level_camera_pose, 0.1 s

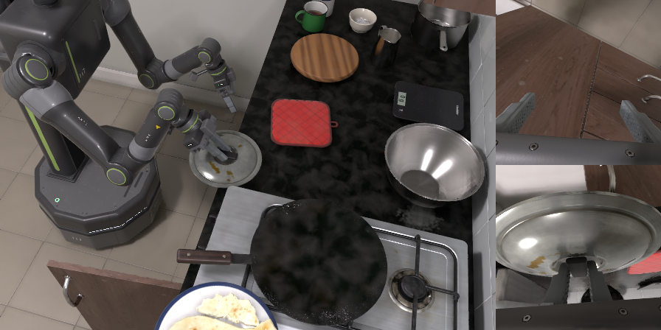R -31 1052 819, 68 71 -17, 25 0 97, 22. L -13 1237 1206, 39 91 -16, -4 19 98, 110. Camera 1940, 3 80 59, 100 -3 0
R492763455568571483525500597022 L497809552539591484496519598110

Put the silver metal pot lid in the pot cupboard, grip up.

R479764452569572488517501599013
